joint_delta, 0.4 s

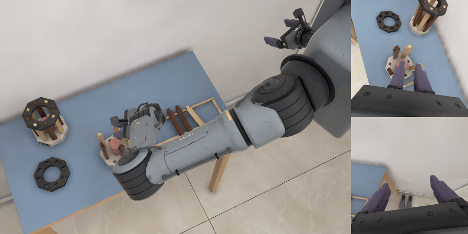R joints -49 -8 -1 129 9 -28 163, 317 -263 287, 77 -14 -62, -6 -99 15, 94. L joints 44 59 -94 97 -15 -55 -39, 462 392 199, 51 31 -80, 67 -73 14, 25. Torso joints 683. Base. Camera -79 687 1493, 30 -33 -90, -70 -71 2

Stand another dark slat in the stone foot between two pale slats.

R500500500501501499499500 L445559475581718608621500 B500500500
